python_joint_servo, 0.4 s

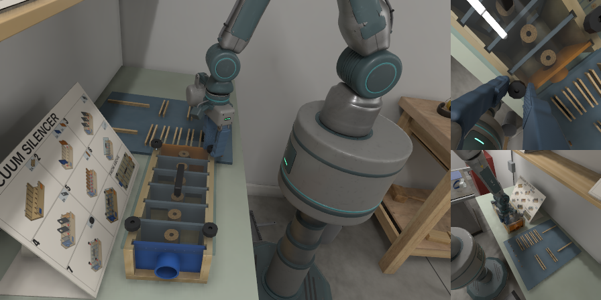R joints -18 30 131 -1 18 159, 416 123 127, 1 0 -100, 63 -77 1, 31. Torso joints 320. Base. Camera 353 820 621, 2 -81 -58, -98 -12 14
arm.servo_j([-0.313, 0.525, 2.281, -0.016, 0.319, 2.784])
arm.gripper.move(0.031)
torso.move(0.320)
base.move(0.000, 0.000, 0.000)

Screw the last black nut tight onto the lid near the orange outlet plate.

arm.servo_j([-0.313, 0.525, 2.281, -0.006, 0.330, 2.843])
arm.gripper.move(0.019)
